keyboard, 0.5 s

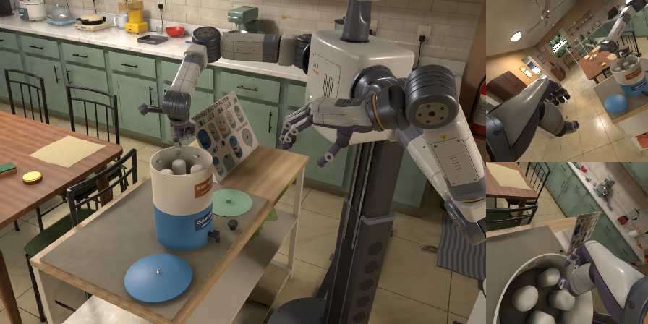R -196 646 1243, 0 100 0, -3 0 100, 15, tips 14 26 124, 15 69 125, 6 43 71, -10 40 64, -22 40 57. L 124 343 665, -37 91 17, 82 41 -39, 50, tips 15 -14 125, 21 -79 125, 4 -79 125, -13 -80 121, -27 -82 110. Base. Camera 1776, 1 49 87, 100 -3 0

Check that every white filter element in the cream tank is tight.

R> z2 thumb 0 0 1 middle 0 0 3 ring 0 0 1 little 0 1 0 L> x1
